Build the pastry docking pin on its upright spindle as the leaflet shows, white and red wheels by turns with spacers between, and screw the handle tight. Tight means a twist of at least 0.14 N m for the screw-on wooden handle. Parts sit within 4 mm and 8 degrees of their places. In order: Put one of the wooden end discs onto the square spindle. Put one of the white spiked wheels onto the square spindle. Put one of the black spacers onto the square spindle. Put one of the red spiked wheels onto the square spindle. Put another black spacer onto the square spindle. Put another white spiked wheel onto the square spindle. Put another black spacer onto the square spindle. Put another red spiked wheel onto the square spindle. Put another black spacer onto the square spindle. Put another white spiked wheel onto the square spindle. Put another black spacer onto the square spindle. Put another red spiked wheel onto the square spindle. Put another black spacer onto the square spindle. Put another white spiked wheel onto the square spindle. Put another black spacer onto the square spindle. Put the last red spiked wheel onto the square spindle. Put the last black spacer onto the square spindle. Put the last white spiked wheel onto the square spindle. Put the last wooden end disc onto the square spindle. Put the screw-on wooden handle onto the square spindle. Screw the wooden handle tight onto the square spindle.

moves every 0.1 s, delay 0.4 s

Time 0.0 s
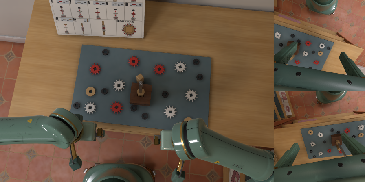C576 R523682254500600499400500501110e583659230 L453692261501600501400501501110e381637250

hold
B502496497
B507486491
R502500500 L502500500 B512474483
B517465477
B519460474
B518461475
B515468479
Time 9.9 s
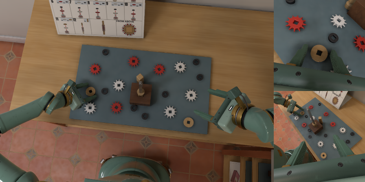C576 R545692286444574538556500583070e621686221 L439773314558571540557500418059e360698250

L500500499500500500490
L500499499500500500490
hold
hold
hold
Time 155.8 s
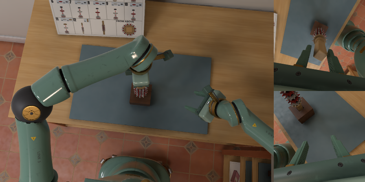C576 R545738295452582532555500583059e620686225 L496700309500600499519499402042e432643275

L499500500501445501500
L500499499501445501500
L500499499501445501500
L500500499500445500500
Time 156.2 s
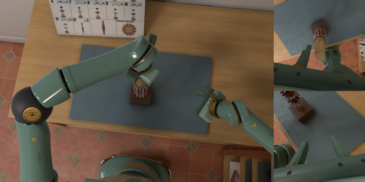C576 R545738295452582532555500583059e620686225 L496700309500600499585500447042e433642274

L499500499500445500500e503494495
L499500500500445501500
L500499499500451501500
L500499499500463501500
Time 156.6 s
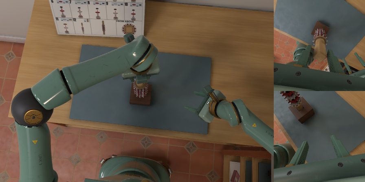C576 R545739295452582532555500583059e620686225 L496700309499600500596501527042e434640272

L500499500501477500500
L500499500501490500500
hold
hold
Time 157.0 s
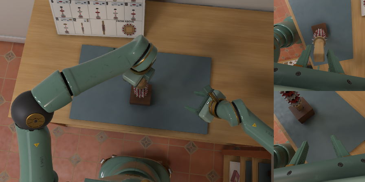C576 R545739295452582532555500583059e620686225 L496700309500600499549501587042e435638270

L500500499499500500479
hold
hold
hold
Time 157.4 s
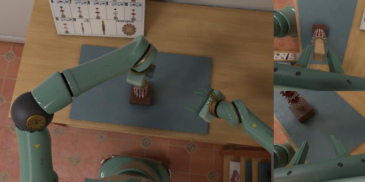C576 R545738295452582532555500583059e620686225 L496700309500600500529500596042e436637270

L499500499500511500500
L499500499500532499500
L500500499500549499500
L500500500499555499500
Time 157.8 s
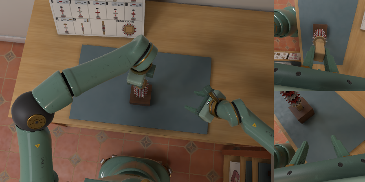C576 R545739295452582532555500583059e620686225 L496700309500600499529501596024e436637270

L500500499499555500500
L499500499499555500500
L499500499499555499500
L499500499499555499500
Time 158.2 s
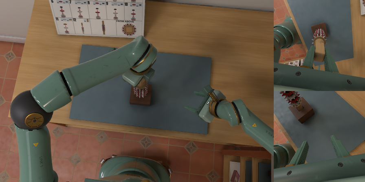C576 R545739295452582532555500583059e620686225 L496700309500600500566500575024e434638271

L500500499500555500500
L500500499500555500500
L500500499500555499500e501500501
L499500499499555499500
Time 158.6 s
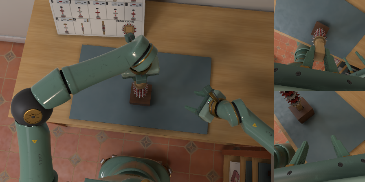C576 R545739295452582532555500583059e620686225 L496700309500600500600500503024e433641273

L499500499500556499500
L499500500500556499500
L500500500499555499500
L500500500499555500500
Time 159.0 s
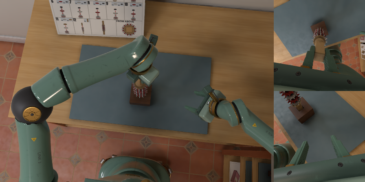C576 R545738295452582532555500583059e620686225 L496700309500600500570500429024e433642274

L500500499499555500500
L500500499499555499500
L499500499499555499500
L499500499499555499500
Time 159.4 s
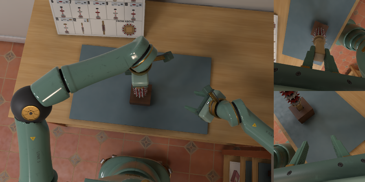C576 R545739295452582532555500583059e620686225 L496700309500600500495500400024e432643275

L500500499499555500500
L500500499499555500500
L500500499499550500500
L499500499500537500500
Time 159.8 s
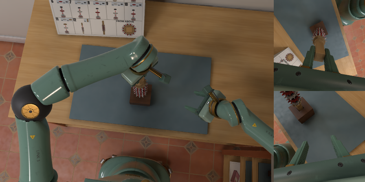C576 R545739295452582532555500583059e620686225 L496700309500600500423500436024e431644276

L499499500500523500500
hold
hold
L500499499
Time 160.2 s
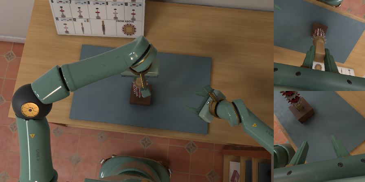C576 R545739295452582532555500583059e620686225 L496700309500600500401500510024e431645276

hold
hold
L500499499500501500518
hold
hold
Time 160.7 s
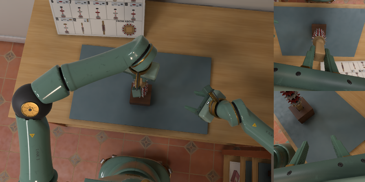C576 R545739295452582532555500583059e620686225 L496700309500600500405500530024e431646277

hold
L499500500500497500500
L499500500500479501500
L500500499500458501500e502496497
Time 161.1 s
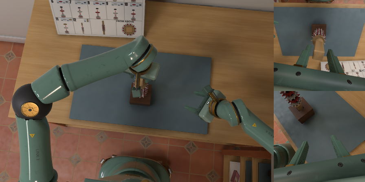C576 R545738295452582532555500583059e620686225 L496700309500600500405500531042e431646277

L500500499501447501500
L500500499501445501500
L500499499500445500500
L499499500500445500500
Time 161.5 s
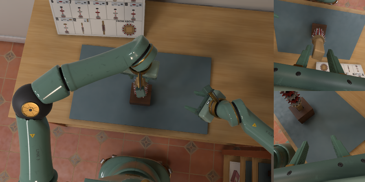C576 R545739295452582532555500583059e620686225 L496700309500600499400500510042e431646277

L499499500501445501500
L500499499501445501500
L500500499500445500500
L500500499500445500500
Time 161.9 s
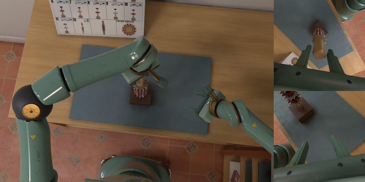C576 R545739295452582532555500583059e620686225 L496700309500600499425499434042e432644276

L499500500501445501500
L500499500501445501500e502495496
L500499499500445501500
L500499499500445500500
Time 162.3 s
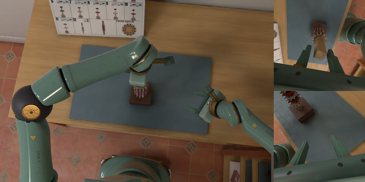C576 R545739295452582532555500583059e620686225 L496700309500600499498499400042e432644275

L500500499501445500500
L499500500501445501500
L499499500500445501500
L500499499500445501500
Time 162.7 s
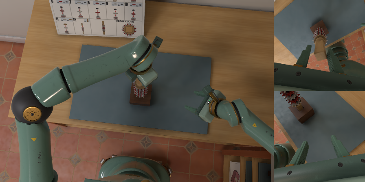C576 R545738295452582532555500583059e620686225 L496700309500600499572500431042e433642274

L500500499500445501500e504494495
L500500499501445501500
L500499499501445501500
L500499500500446501500
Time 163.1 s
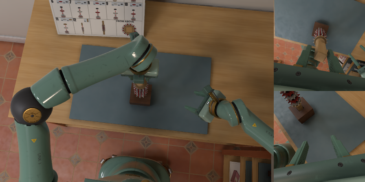C576 R545739295452582532555500583059e620686225 L496700309500600499600500506042e433641273

L499499500500456500500
L499500499500470500500
L500500499500485500500
L500499500500495500500
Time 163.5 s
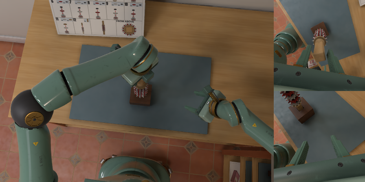C576 R545738295452582532555500583059e620686225 L496700309499600500564500577042e435639271

hold
L500500499500500500479
L500500499
hold
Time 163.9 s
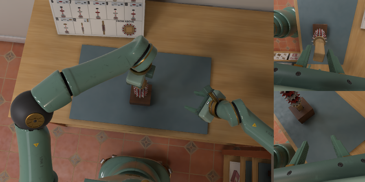C576 R545738295452582532555500583059e620686225 L496700309500600500530500595042e435638270

hold
L499500499500503500500
L499500499500521500500
L500500499500542500500
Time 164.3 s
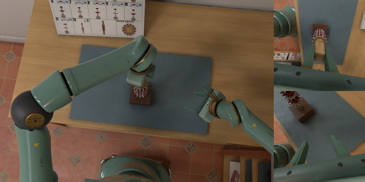C576 R545738295452582532555500583059e620686225 L496700309500600500530500595024e435638270

L500500500499553500500
L500500500499555499500
L499500499499555499500
L499500498499555499500
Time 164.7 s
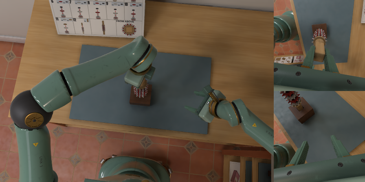C576 R545738295452582532555500583059e620686225 L496700309500600500550500587024e435638271

L500500498499555500500
L500500499500555500500
L500500499500555499500e500500500
L499500500500555499500
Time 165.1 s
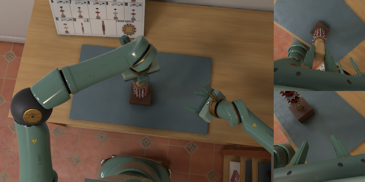C576 R545739295452582532555500583059e620686225 L496700309500600500597500523024e433640273

L499500500500555500500
L500500500499555500500
L499500500499555499500
L499500499500556499500
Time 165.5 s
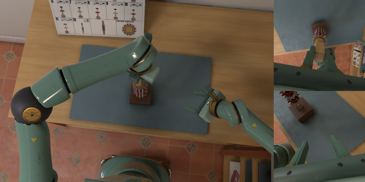C576 R545739295452582532555500583059e620686225 L496700309500600500583500444024e433642274

L500500499500555499500
L500500499499555499500
L500500499499556499500
L500500499499556500500
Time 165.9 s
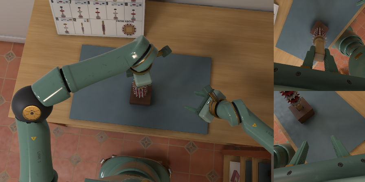C576 R545739295452582532555500583059e620686225 L496700309500600500515500401024e432643275

L500500499499555500500
L500500499499555500500
L499500499499555500500
L499500499499553500500
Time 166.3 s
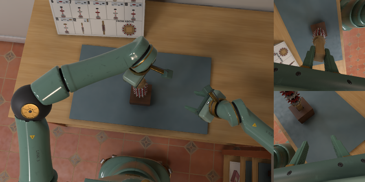C576 R545739295452582532555500583059e620686225 L496700309500600500437500422024e431644276

L499500499499543500500
L499499500499530500500
L500499500500516500500
L500499499500506500500
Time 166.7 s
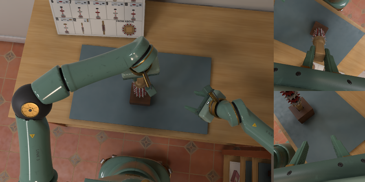C576 R545739295452582532555500583059e620686225 L496700309500600500400500493024e431645276

hold
hold
L500499500500500500518
hold
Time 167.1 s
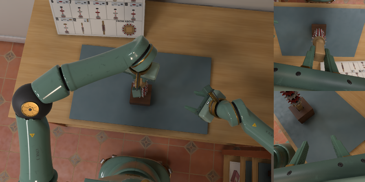C576 R545739295452582532555500583059e620686225 L496700309500600500405500531024e431646277

hold
L499500499
L499500499500497500500
L500500499500479501500
L500499500500458501500e502496497
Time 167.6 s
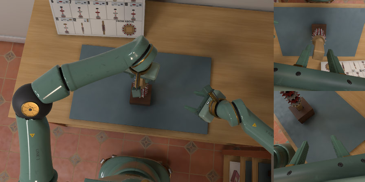C576 R545738295452582532555500583059e620686225 L496700309500600500405500531042e431646277

L500499500501447501500
L500500499501445501500
L500500499500445500500
L499500500500445500500
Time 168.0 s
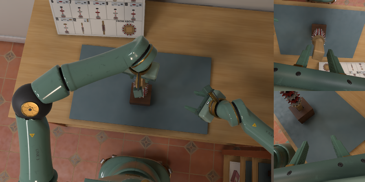C576 R545738295452582532555500583059e620686225 L496700309500600499402500519042e431646277

L499499500501445501500
L500499499501445501500
L500499499501445500500
L500500499500445500500
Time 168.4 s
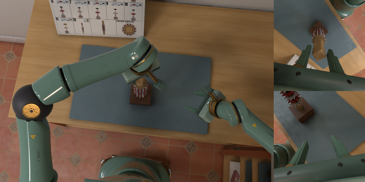C576 R545739295452582532555500583059e620686225 L496700309500600499418499442042e432644276

L499500499500445501500
L500500499500445501500e503495496
L500499500501445501500
L500499500501445501500
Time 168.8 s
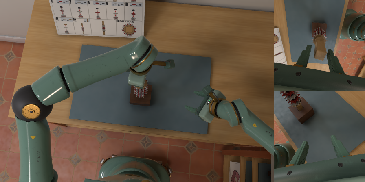C576 R545739295452582532555500583059e620686225 L496700309500600500487500401042e432644275

L500499499501445500500
L499500499500445500500
L499500500500445501500
L500499500500445501500
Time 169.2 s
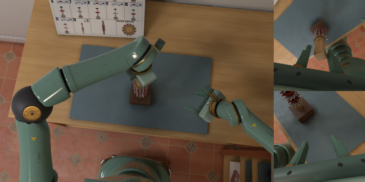C576 R545739295452582532555500583059e620686225 L496700309499600500564500423042e433642274

L500499499501445501500
L500500499501445501500
L500500499500445501500e504495495
L500499500500447500500
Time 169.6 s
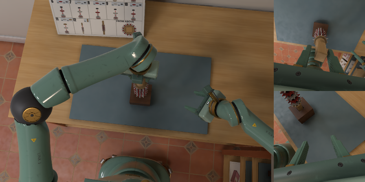C576 R545738295452582532555500583059e620686225 L496700309500600499600500495042e433641273

L499499500500457500500
L499499499500470501500
L500500499500484501500
hold
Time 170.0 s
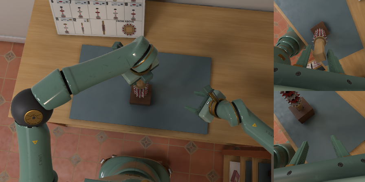C576 R545739295452582532555500583059e620686225 L496700309500600500572501570042e434639272

hold
L499499499500500500479
hold
hold
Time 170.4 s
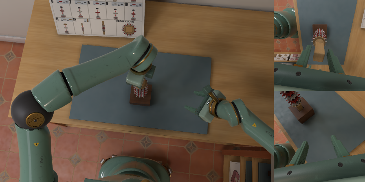C576 R545738295452582532555500583059e620686225 L496700309499600500531501595042e435638271

L500500500
L500500500500503500500
L500500499500521499500
L500500499500542499500
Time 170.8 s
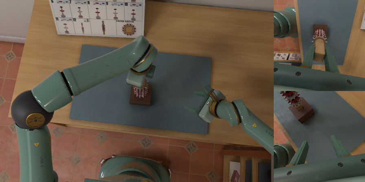C576 R545738295452582532555500583059e620686225 L496700309499600500530501595024e435638271

L500500499499553499500
L499500499499555500500
L499500499499555500500
L499500499499555499500
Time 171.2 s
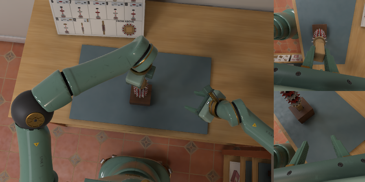C576 R545738295452582532555500583059e620686225 L496700309500600500542500591024e435639271

L500500499499555499500
L500500499500555500500
L500500499500555500500e502501501
L499500500500555499500
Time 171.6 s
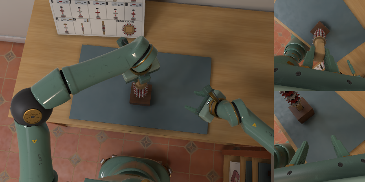C576 R545739295452582532555500583059e620686225 L496700309500600500595500532024e433641273

L499500500499555499500
L499500500499555499500
L500500499500555499500
L500500499500555499500
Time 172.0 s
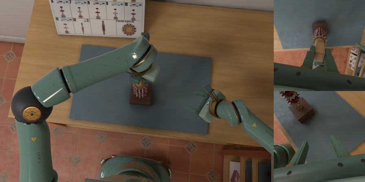C576 R545739295452582532555500583059e620686225 L496700309500600500588500452024e433642274

L500500499499555499500
L500500499499556499500
L500500499499555499500
L500500499499555500500
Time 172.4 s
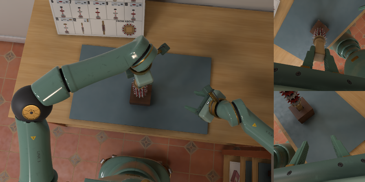C576 R545739295452582532555500583059e620686225 L496700309500600500525500403024e432643275

L500500499499555500500
L499500499499555499500
L499500499499555499500
L499500500499554500500
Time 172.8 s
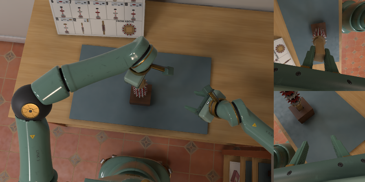C576 R545739295452582532555500583059e620686225 L496700309500600500446500416024e431645276

L500500500500543500500e501499499
L500500499500530500500
L500500499500516500500
hold
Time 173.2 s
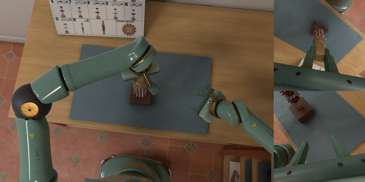C576 R545738295452582532555500583059e620686225 L496700309500600500401500483024e431646277

hold
L499500500500500501518
hold
L500499500500500500500
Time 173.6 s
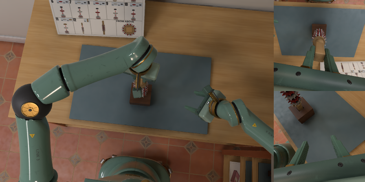C576 R545738295452582532555500583059e620686225 L496701309500600500405500530024e431646277

L500499499
L500499499500498500500
L500500499500481500500
L500500500500462500500
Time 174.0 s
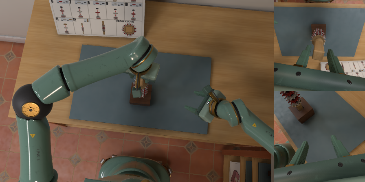C576 R545739295452582532555500583059e620686225 L496701309499600500405499531042e431646276

L499500500500453501500
L499499499500451501500
L500499499501450501500
L500499499501451500500
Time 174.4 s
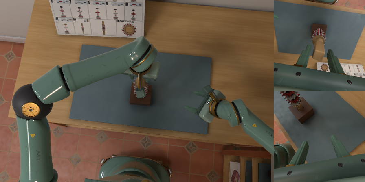C576 R545738295452582532555500583059e620686225 L496701309500600500401500512042e431645276

L500500499500451500500
L500500499500450500500e501496497
L500500500500450501500
L500499499501451501500
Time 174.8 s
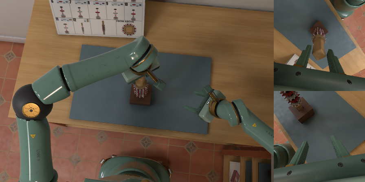C576 R545738295452582532555500583059e620686225 L496701309499600500419499442042e432645276

L499499499501451501500
L499499500500451500500
L500499500500450500500
L500500500501450501500
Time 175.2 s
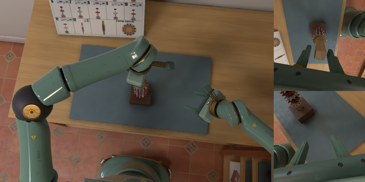C576 R545739295452582532555500583059e620686225 L496701309500600499479499402042e432644275

L500500499501451501500
L500499499500452501500
L499499499500460500500
L499500500500472500500
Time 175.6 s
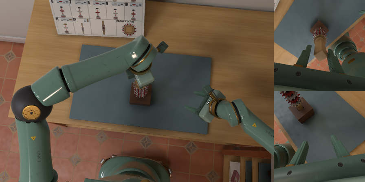C576 R545739295452582532555500583059e620686225 L496700309500600499551499414042e432643275

L499500500500485500500
L500499499
L500499499
L500499499500500500479
